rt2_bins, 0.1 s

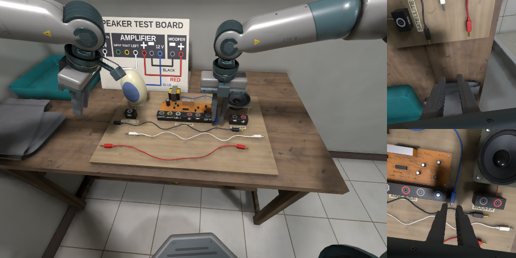R 542 -109 869, 0 0 -100, -13 -99 0, 18. L 531 329 944, 4 50 -87, -100 9 0, 24. Camera 133 -3 1289, 65 -3 -76, -5 -100 0

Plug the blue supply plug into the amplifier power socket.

0 128 128 126 128 128 128 219 128 128 128 128 128 128 206
